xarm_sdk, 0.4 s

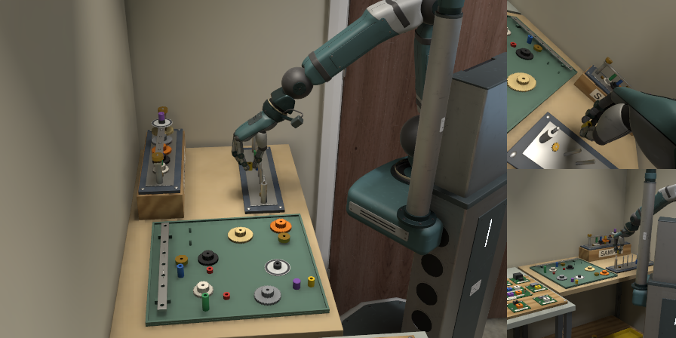R 314 360 901, 0 1 -100, 61 79 0, 5, tips 15 36 125, 24 56 126, 7 56 126. Base. Camera -689 1231 1641, 65 -57 -49, -66 -75 0
arm.set_servo_cartesian([314.4, 360.0, 901.0, 179.8, -0.5, 142.1])
arm.set_gripper_position(46)
arm.move_thumb(15.2, 35.6, 124.7)
arm.move_index(23.9, 55.7, 126.1)
arm.move_middle(6.6, 56.1, 125.5)
base.move(0.0, 0.0, 0.0)

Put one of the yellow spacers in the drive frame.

arm.set_servo_cartesian([361.4, 290.2, 909.0, 180.1, 0.2, 131.7])
arm.set_gripper_position(0)
arm.move_thumb(15.4, 41.9, 123.3)
arm.move_index(23.5, 52.9, 125.3)
arm.move_middle(6.4, 52.6, 123.9)
